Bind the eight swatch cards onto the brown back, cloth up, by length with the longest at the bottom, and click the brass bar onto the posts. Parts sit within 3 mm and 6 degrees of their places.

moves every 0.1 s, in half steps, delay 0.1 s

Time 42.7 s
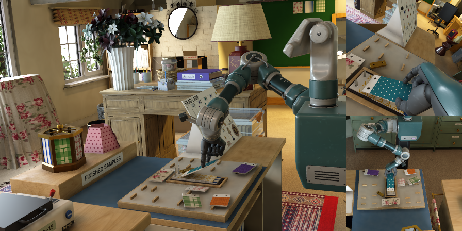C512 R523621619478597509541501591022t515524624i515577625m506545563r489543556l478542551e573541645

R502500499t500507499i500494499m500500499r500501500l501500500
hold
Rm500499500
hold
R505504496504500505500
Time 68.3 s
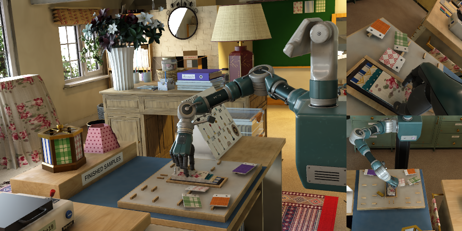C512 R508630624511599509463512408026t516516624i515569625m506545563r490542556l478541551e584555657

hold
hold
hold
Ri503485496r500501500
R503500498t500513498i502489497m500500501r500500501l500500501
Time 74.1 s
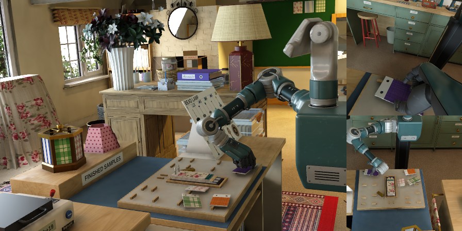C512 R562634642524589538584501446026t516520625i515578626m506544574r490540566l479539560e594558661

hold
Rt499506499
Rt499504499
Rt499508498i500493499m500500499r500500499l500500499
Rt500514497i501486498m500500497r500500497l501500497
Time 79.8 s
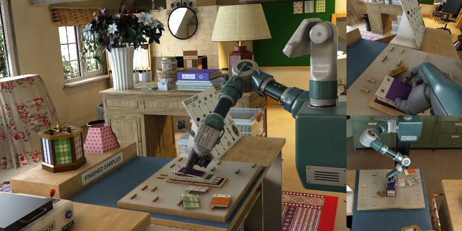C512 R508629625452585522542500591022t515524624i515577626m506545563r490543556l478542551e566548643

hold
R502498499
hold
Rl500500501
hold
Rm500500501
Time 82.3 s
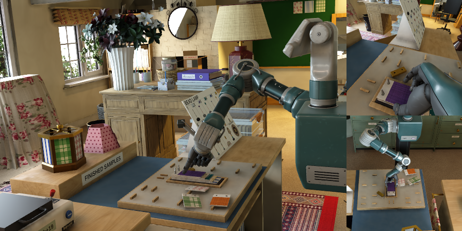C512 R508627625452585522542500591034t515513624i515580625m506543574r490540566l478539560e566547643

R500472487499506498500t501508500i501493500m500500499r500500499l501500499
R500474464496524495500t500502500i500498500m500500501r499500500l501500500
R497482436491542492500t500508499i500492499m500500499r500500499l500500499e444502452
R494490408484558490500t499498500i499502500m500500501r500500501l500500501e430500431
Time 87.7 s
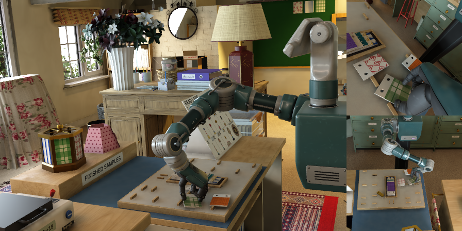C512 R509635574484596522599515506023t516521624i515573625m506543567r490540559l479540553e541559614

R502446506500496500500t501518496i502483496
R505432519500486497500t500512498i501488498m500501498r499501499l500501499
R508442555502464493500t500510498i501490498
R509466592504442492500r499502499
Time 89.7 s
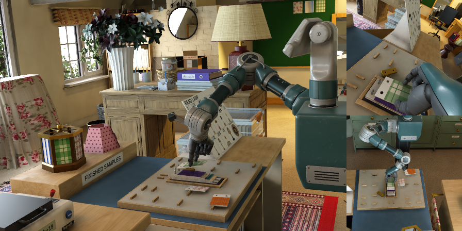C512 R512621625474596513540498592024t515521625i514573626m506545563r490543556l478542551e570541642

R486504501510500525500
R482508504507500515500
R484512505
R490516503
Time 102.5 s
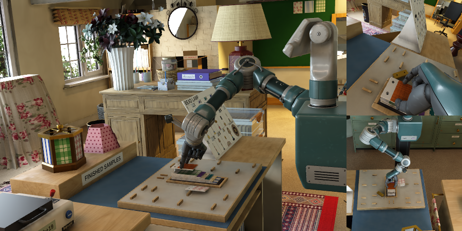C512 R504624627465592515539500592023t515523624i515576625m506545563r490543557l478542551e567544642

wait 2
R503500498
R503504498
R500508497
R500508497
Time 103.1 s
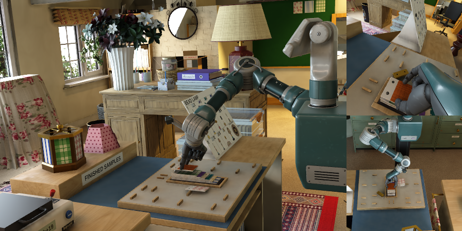C512 R504625627465592515539500592023t515523624i515576625m506545563r490543557l478542551e567545642

R500508497
R502508499
R502508499
R500508497
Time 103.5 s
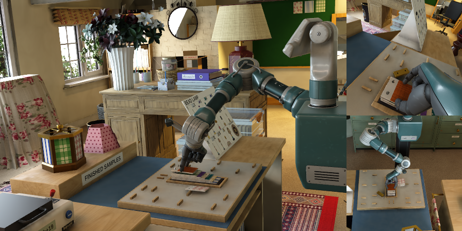C512 R504627627465592515539500592023t515523624i515576625m506545563r490543557l478542551e566546642

R500506497
R500500497
hold
hold
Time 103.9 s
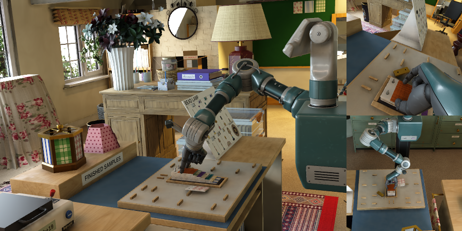C512 R504628627465592515539500592023t515523624i515576625m506545563r490543557l478542551e566547642

hold
Rt500505499i500495499m500500501l501500501
Rt500499500i500499500m500499505r501498503l501499504
Rt500493500i500502500m500499508r501496505l501498506
Rt500491500i500504500m500500507r500499505l501497505
Rm500500506r500500503l500499504
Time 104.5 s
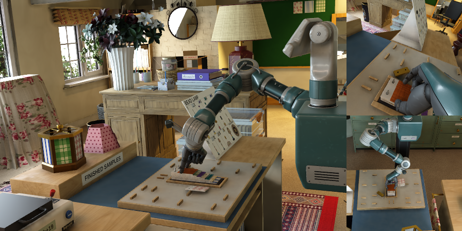C512 R504628627465592515539500592026t515519624i515576625m506544569r490540561l479540556e566547642

Rr500500502
Rt500499500r500500502l500500502
Rr500500502
R503496498r500500502
Rr500500502
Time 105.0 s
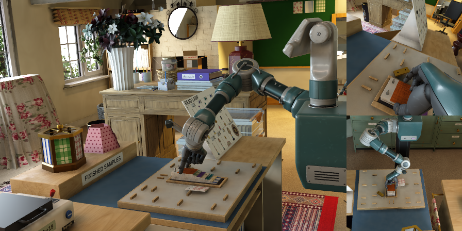C512 R504628627465592515539500592033t515514624i515580625m506544574r490540564l478539559e566547642

R500494497
R500492497
R500490497
R502488499
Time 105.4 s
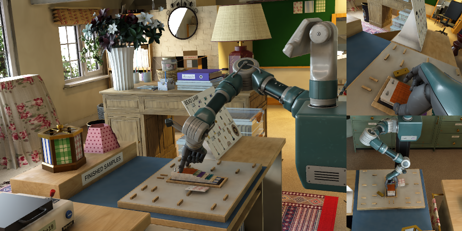C512 R504627627465592515539500592033t515514624i515580625m506544574r490540566l479539559e566546642

R502490499
hold
hold
R500498497
Re500494497
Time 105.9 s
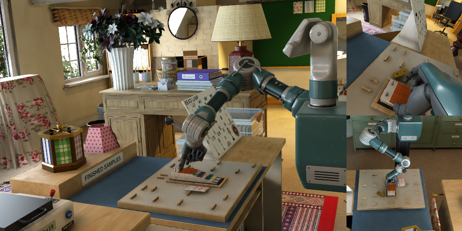C512 R504625627465592515539500592033t515514624i515580625m506544574r490540566l479539559e567545642

hold
hold
hold
R502488493500500503500t500502500i500498500
R508476484499500506500t501508500i501492500m500500499r500500499l500501499
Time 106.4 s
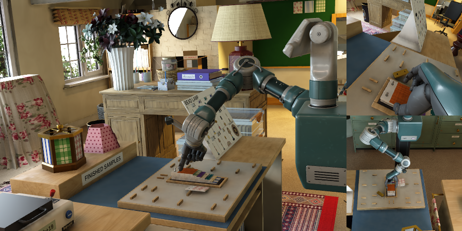C512 R504625627465592515539500592033t515514624i515580625m506544574r490540566l479539559e567544642

R519478459498500517500t500503500i500498500m500500501r499500500l501500500
R529490436497500528500t499500500
R535502416496500534500t499497500m500500501r500500501l500500501
R538514406495500535500
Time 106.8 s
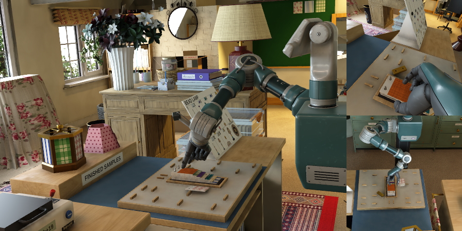C512 R507621620454588513538506592027t515518624i515576625m506544574r490540566l479539559e568542642

R534530417496500527500t500499500
R526540436497502515500
R516534459
R510524474
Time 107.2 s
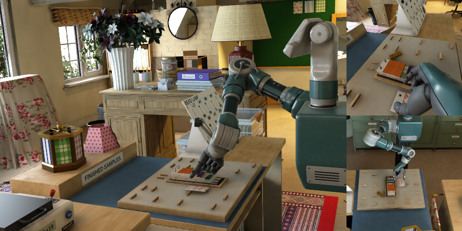C512 R514626603438577511537516592029t515516624i515577625m506544575r490540566l478539560e560546636

R506512488
hold
hold
R497508500
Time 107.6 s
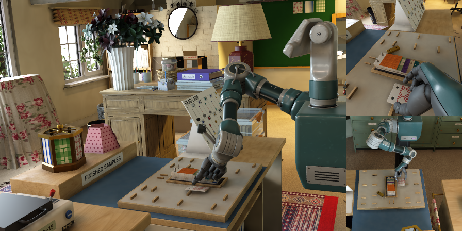C512 R515630600437577511537517591029t515516624i515577625m506544575r490540566l478539560e557549634

R494518502
R494520502e493510498
R497516500e493506495
R500514497
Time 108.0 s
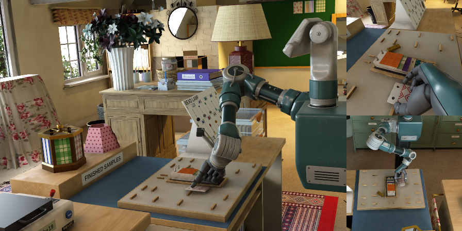C512 R514633601437577511537516591029t515516624i515577625m506544575r490540566l478539560e556550634

R500514497
hold
hold
hold
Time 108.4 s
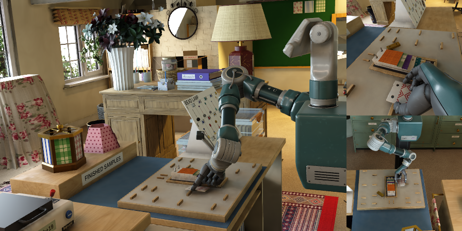C512 R514635601437577511537516592030t515516624i515577625m506544575r490540566l478539560e555552633

R502502499i500498500
Ri500496500
Ri500496500
Ri500496500
Ri500496500
Ri500495500
hold
Ri500495500
Ri500495500
R499502496i500494500
Rt500507500i500494499m500500499r500500499l501500499
Rt500509499i500492498m500500497r500500497l501500498
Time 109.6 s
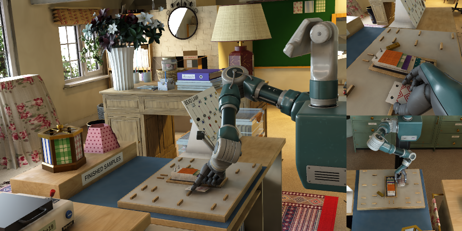C512 R514635601437577512537516591028t515515624i515573626m506544574r490540566l478539560e555552633

Rt500510499i500491498l501500497
Rt500509499i501490498m500500497r500500497
Rt499508499i501489498m500500497r500500497l500500497
Rt499509498i501487497m500500497r500500497
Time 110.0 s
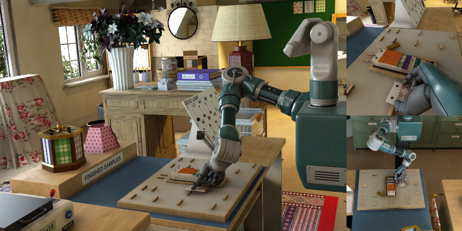C512 R514635601437577512537516591024t517520624i515573626m506544571r490540563l479539557e555552633

Rt499510498i501486497m500500497r500500497l500500498
Rt499511498i501485497m500500497l500501498
Rt500512498i502484496m500500497r500501498
Rt500514498i502483496m500500497r500501498l500501498
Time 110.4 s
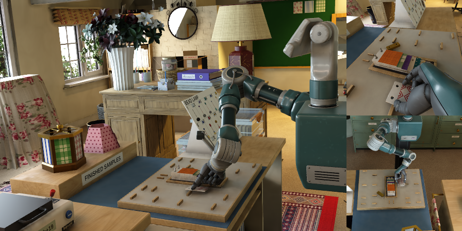C512 R514635601437577512537516591024t517520624i515572626m506544567r490540560l479540554e555552633

hold
R499500496t499514497i502482495m500501498r500501498l500501498
R499486496
R499468498
R498444507503500500500t500512498i502486497m500500499r499501499l500501499
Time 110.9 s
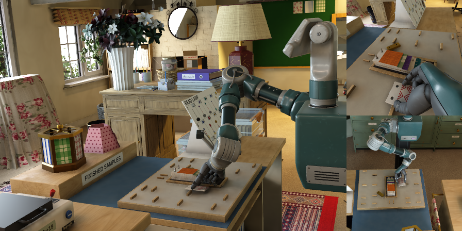C512 R513633601437577511537517592025t516518624i515571625m506545564r490542557l478541552e555551634

R497432522504502499500t500508499i501491499
R489444557512502496500t500506499i501493499r499501499
R480468587518504494500
R479486593518504494500
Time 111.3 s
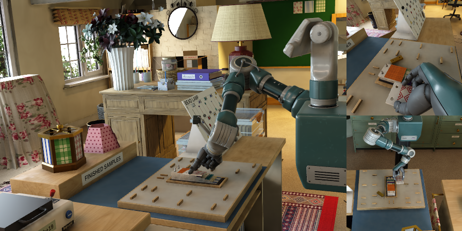C512 R512622610439578517538510592025t515518624i515571626m507545563r490542556l478542551e562544637

R484494576516502495500t500507499i500493498e524492517
R489498554513502497500t500509499i501491498
R493498533509502498500t500511498i501489497
R497500515t500509499i501491498
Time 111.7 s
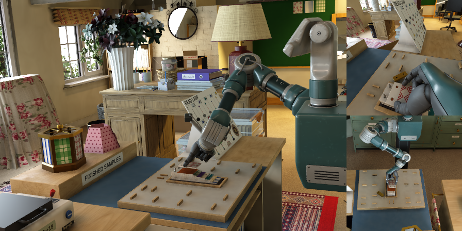C512 R508621625442577526540500592025t515518624i515571625m507545563r489543556l478542551e568542641

Rt500506499i500494499
hold
Ri501494499
R499500498l501499501
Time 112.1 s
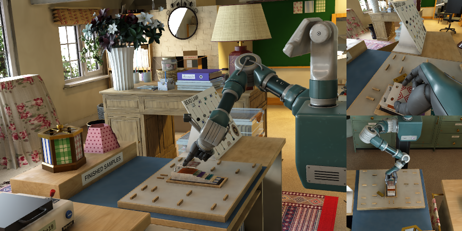C512 R508621627443577527540499591025t515518624i515571625m507545563r489543556l478542551e568542642

R488500504499500498500
R476502509498500497500
R475504510498502497500
R479508509
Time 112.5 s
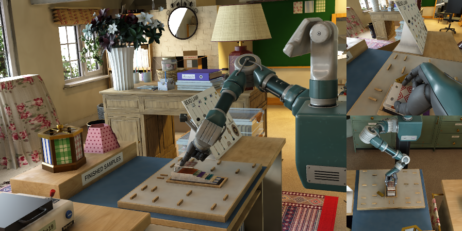C512 R505622628444579526541499591025t515518624i515571625m507545563r489543556l478541551e568543642

R488512504499500498500
R497514500
hold
R502502496
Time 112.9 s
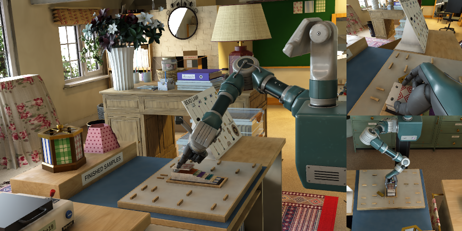C512 R502624630445580525541500591025t515518624i515571625m507545563r489543556l478541552e566545642

hold
hold
hold
R500502497
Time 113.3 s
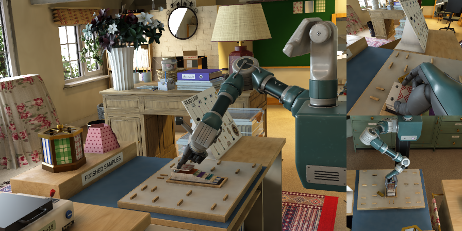C512 R502624629445579525541500591025t515518624i515571625m507545563r489543556l478541552e566545642

R500508497
R502510499
R502510499
R502508499
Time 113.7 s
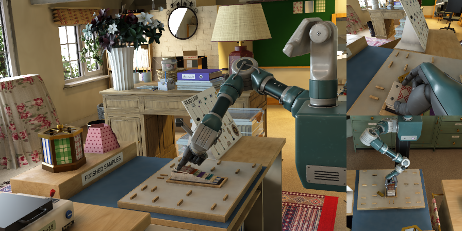C512 R502626630445579525541499591025t515518624i515571625m507545563r489543556l478541552e565546642

R500508497
hold
R500498497
Rt500508499i501492498
Rt500506499i500494498
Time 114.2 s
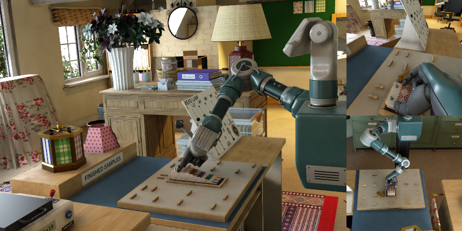C512 R502627630445579525541499591025t515518624i516571625m507545563r489543556l478541552e565547642

Ri500494499
hold
Rm500500501
Rt500503500i501498500m500499503r500500502l500500502
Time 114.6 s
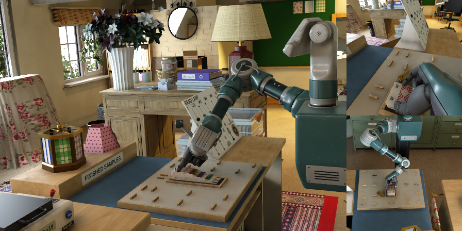C512 R502627630445579525541500591025t515518624i515571625m507545563r489543556l478541552e565547642

Rt500499500i500505500m500500506r501498506l501499504
Rt500495500i500509500m500501507r501498508l501498506
Ri500510500m500500506l500499503
Ri500506500m500499505r500499504l500500502
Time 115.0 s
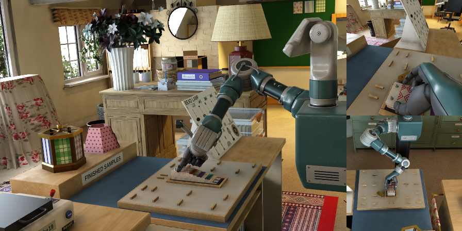C512 R502627630445579525541500591030t515516624i515577625m507545570r490540563l479540556e565547642

Rm500499504l500500502
Rl501499503
Rl500500502
R502496499l500500501
R502494499
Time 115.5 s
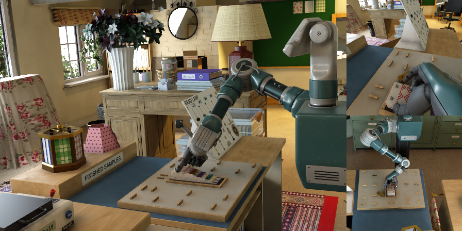C512 R502627630445579525541499591035t515513624i515581625m506544575r490540566l479539559e565547642

R502492496
R502492496
R500490497
R500488497
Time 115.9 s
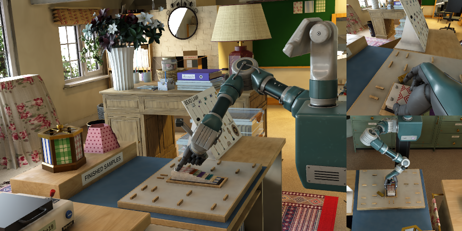C512 R502626629445579525541500591035t515513624i515581625m506544575r490540566l479539560e565546642

hold
R502496499
hold
hold
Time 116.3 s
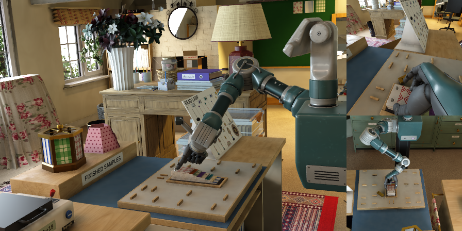C512 R502624630445579525541500591035t515513624i515581625m506544575r490540566l479539560e566545642

R500484497500502500500t500497500i500503500
R500470500499508498500t500495500i500505500
R502470509497526492500
R504478518492546486500
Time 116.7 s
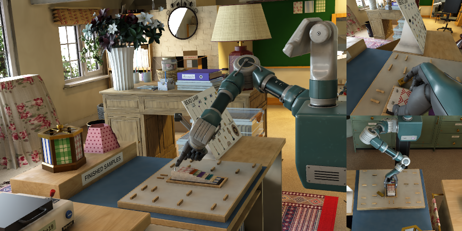C512 R502621630447580527545500589040t515510624i515584625m506544575r490540566l479539560e567544642

R504488525485564481500i500501500e472510481
R505494532481574482500e469522484
R505506539478576485500e474534493
R510520548477572487500
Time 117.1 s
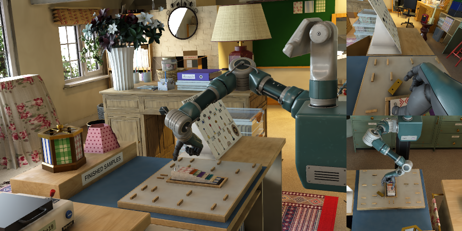C512 R504619637474589536582500558042t515508624i515586625m506544575r490540566l479539560e562545638

R513538548484550492500
R514548543492524496500
R512542528499508498500
R508528517
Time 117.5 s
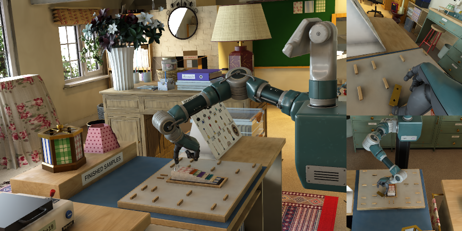C512 R507628647490594532595500530042t515508624i515586625m506544575r490540566l479539560e560554640

R503512508
R501502502
hold
hold
R500508497498500501500
